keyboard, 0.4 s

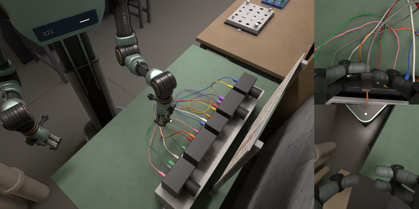R -466 783 340, 0 100 0, 99 0 -15, 21, tips 0 -19 130, 12 19 130, -12 18 131. L 28 772 456, 6 100 -4, 60 0 80, 8, tips 0 15 129, 12 -8 130, -12 -13 130. Base. Camera 954, -1 82 57, 100 2 0

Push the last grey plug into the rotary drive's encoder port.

R> x1 L> d22 f5 s62 x8
